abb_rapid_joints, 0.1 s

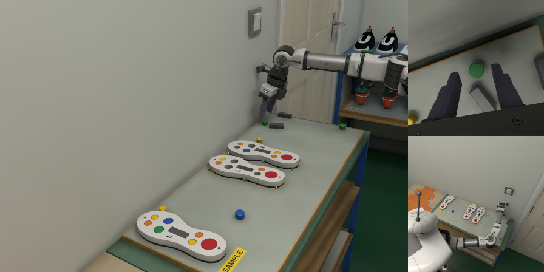R joints 43 92 -87 77 -94 76 -162, 908 -25 73, 29 9 -95, 30 -95 0, 41. Torso joints 571. Base. Camera -97 833 623, 78 -45 -44, -53 -85 -5
MoveAbsJ [42.9,91.9,-87.2,77.3,-94.0,76.3,-162.3], vmax, fine, tool0;
g_MoveTo 40.5;
Set_torso [571.1];
Set_base [0.0,0.0,0.0];

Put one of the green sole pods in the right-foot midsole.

MoveAbsJ [42.8,91.7,-87.4,77.3,-94.2,76.1,-162.2], vmax, fine, tool0;
Set_base [-0.1,-0.2,0.0];
